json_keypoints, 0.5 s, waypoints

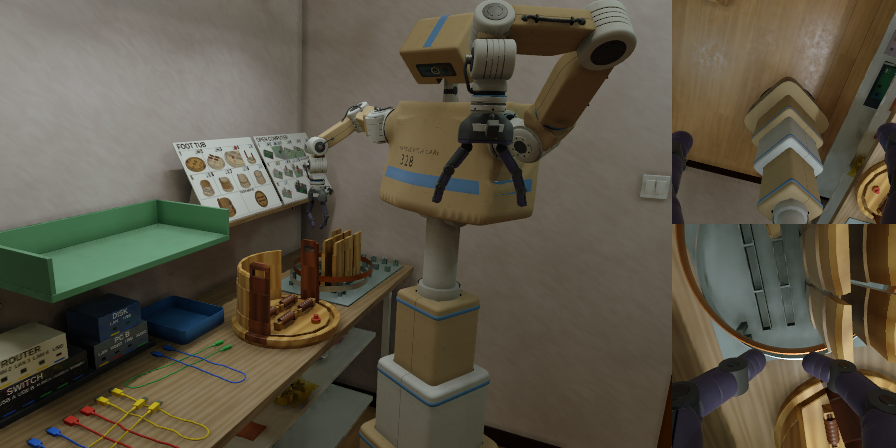R 53 -621 257, -1 1 -100, -27 96 1, 25, tips 0 -21 146, 0 21 146. L 335 400 561, 0 0 -100, 77 -64 0, 126, tips 0 75 146, 0 -74 147. Base. Camera 1030 981 716, -54 -81 -24, -84 55 2
{"right": {"points": [53.8, -621.7, 376.5, 59.0, -642.7, 256.4, 46.8, -599.0, 256.8], "thumb": [0.0, -21.1, 146.1], "index": [0.0, 20.8, 146.4]}, "left": {"points": [334.7, 400.0, 681.1, 390.8, 352.9, 561.1, 278.8, 446.8, 561.0], "thumb": [0.0, 74.6, 146.0], "index": [0.0, -74.0, 146.6]}, "base": [0.0, 0.0, 0.000]}

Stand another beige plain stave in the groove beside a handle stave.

{"right": {"points": [-64.1, -672.9, 370.7, -54.0, -693.0, 250.6, -74.5, -652.4, 250.7], "index": [0.0, 21.5, 146.5]}, "left": {"points": [334.8, 399.5, 681.1, 391.2, 352.5, 561.4, 279.3, 446.4, 560.9]}, "base": [0.6, 0.4, 0.000]}
